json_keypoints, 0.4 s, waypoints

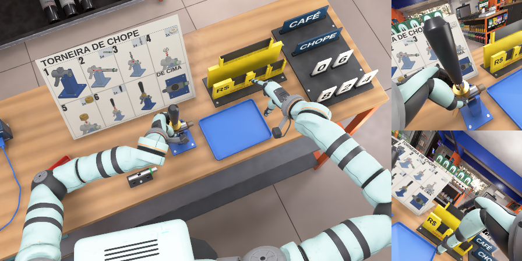R 528 -294 1081, 26 32 -91, 88 32 36, 61, tips 13 -10 103, 13 89 104, 6 37 63. L 486 -46 988, 15 -44 -89, -94 -35 1, 27, tips 13 -19 104, 18 -61 105, 3 -58 105. Base. Camera 18 -85 2197, 35 -2 -94, -5 -100 0
{"right": {"points": [497.3, -331.4, 1190.4, 492.8, -306.5, 1066.4, 563.6, -280.5, 1095.3], "thumb": [12.9, -10.5, 103.3], "index": [13.2, 88.8, 103.9], "middle": [5.5, 37.0, 62.5]}, "left": {"points": [468.1, 6.4, 1094.9, 464.2, -54.2, 988.7, 508.6, -37.5, 988.1], "thumb": [13.3, -19.5, 104.2], "index": [17.9, -61.0, 105.0], "middle": [3.3, -58.1, 104.6]}, "base": [0.0, 0.0, 0.000]}

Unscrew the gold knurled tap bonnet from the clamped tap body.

{"right": {"points": [497.2, -331.1, 1190.4, 493.0, -306.5, 1066.3, 563.7, -280.4, 1095.4], "thumb": [12.6, -10.3, 103.3], "index": [13.8, 89.0, 104.3], "middle": [5.5, 37.0, 62.4]}, "left": {"points": [437.9, -19.2, 1096.4, 477.4, -62.4, 990.3, 495.1, -33.4, 990.5], "thumb": [12.7, -20.8, 104.2], "index": [17.4, -60.3, 104.8], "middle": [3.4, -57.6, 104.5]}, "base": [0.2, 0.5, 0.000]}
